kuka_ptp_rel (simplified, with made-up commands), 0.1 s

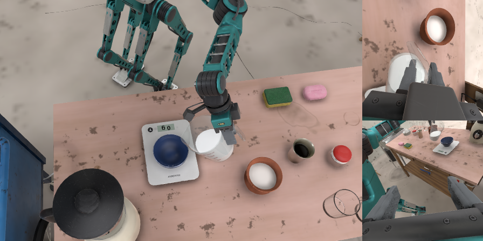R joints 53 40 -19 118 -64 85 -19, 357 -88 358, -9 89 -45, 99 5 -9, 94. L joints 69 73 -55 59 -130 88 -75, 432 718 190, 4 49 -87, 83 47 30, 26. Torso joints 167. Camera 837 778 1065, -37 -21 -90, -58 82 4

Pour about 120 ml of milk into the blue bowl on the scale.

L: PTP_REL {A1 0.65, A2 -1.05, A3 -0.48, A4 -0.88, A5 -1.30, A6 0.40, A7 -0.61}
L: GRIP(0.0)
